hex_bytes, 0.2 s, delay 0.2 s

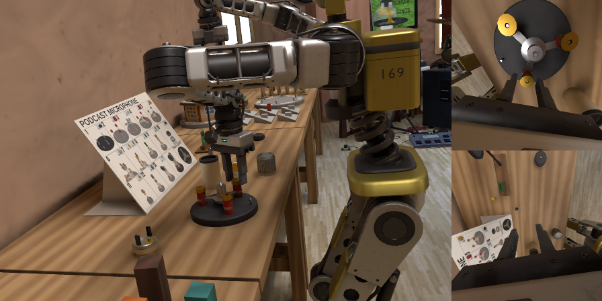R -51 110 1405, 0 100 6, 100 0 -9, 37. L -22 366 998, 0 100 0, -70 0 71, 38. Base. Camera 1256, -4 28 96, 99 13 0

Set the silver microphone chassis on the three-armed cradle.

800800800800800800A9897C8017017FD800884A84800800800
